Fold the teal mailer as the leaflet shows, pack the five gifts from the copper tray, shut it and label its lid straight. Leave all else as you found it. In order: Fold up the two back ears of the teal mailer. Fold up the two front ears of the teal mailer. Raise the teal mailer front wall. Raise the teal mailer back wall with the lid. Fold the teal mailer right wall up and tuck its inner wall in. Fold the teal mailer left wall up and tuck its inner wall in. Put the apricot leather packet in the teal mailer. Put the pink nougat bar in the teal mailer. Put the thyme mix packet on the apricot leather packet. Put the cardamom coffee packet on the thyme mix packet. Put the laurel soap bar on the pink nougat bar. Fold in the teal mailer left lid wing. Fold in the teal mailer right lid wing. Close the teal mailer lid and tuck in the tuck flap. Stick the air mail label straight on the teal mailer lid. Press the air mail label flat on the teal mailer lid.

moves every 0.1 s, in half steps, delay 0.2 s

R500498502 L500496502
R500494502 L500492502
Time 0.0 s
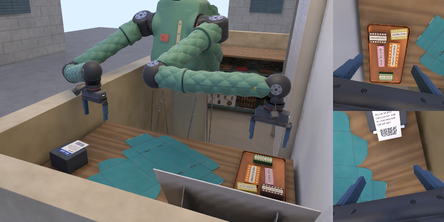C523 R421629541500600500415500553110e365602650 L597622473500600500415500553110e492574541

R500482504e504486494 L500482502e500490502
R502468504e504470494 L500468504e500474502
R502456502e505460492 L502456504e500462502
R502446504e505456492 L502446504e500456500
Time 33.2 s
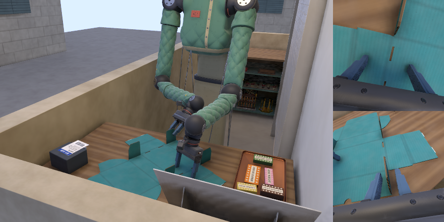C523 R510663565438559448436500577030e498636710 L523673496483598486436500577090e596621613

R498500500500500500470
hold
hold
hold
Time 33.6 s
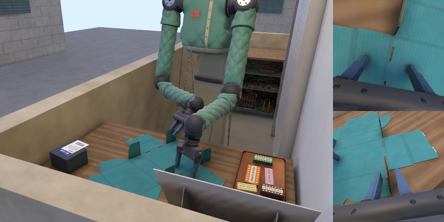C523 R510663565438559448436500577017e498636710 L523673496484598487436500577090e596621613

hold
R496496506
hold
R496496504504502500500
R496494502508502496500
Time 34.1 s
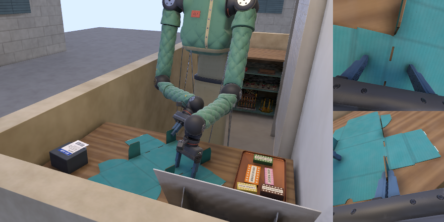C523 R510663564439559447436501576002e498636710 L523673496484598487436500577090e596621613

R492492499515502487500
R488490495521502481500
R486488493524500474500e504492466
R484488493524502472500e501490460
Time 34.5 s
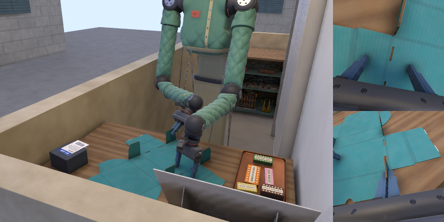C523 R509662563444567452436501577002e499636707 L523673496484598487436500577090e596621613

R483490491524502472500
R481492491524502472500
R481494491524502472500
R481496491524502472500
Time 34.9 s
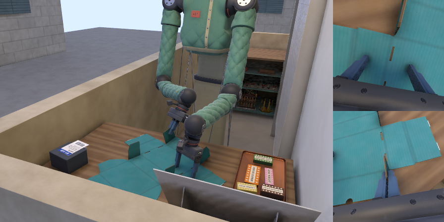C523 R506661561461585466436500576002e500634699 L523673496484598487435500576090e595621613

R481498489526502472500
R481500489526502472500
R481502489524502472500
R481506489523500477500
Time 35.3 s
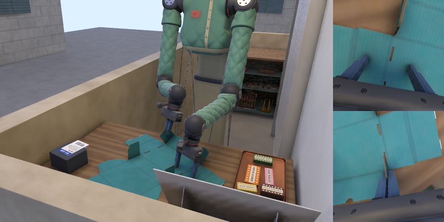C523 R503660558481597484436501577002e502630689 L523673496484598486435500576089e595621613

R477510485515500485500
R473514482506502496500
R467522480
R469528480
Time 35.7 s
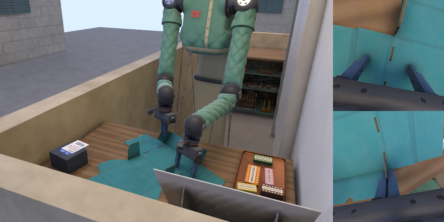C523 R500660555499600499435500576002e502625680 L523673496484598486435500576089e595621613

R471532482
R475536486 L502524506500504500500
R479536489 L502522506492504506500
R486534495 L500522504485504517500
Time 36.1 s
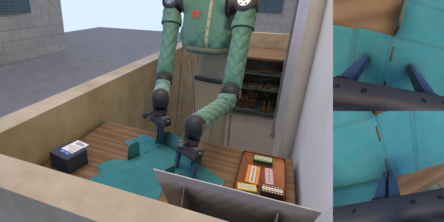C523 R495663551500600499436500576003e500623676 L523673496483598486435500576089e595621613

R492530501 L498520502479504523500
R496526504 L496520500476504528500
L494520498476504528500
R500522506498500502514 L494520498478502525500
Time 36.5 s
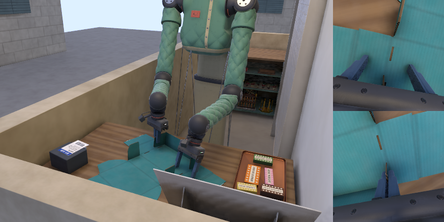C523 R492666549499600499436500577002e499622675 L523673496470592474435500576089e601627622

R500522506498500502512 L496522500485502517500
hold
R503514508498498504500
R498496502498498502516
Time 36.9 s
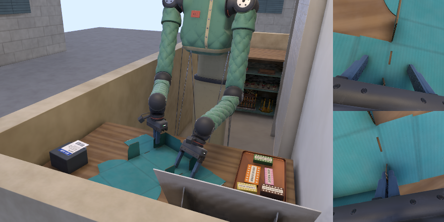C523 R492668549499600499437500577015e499623676 L521672495458584465436500577090e603629626

R485492491
R469492478e476476467
R454488463500500500500e467464450
R439488454
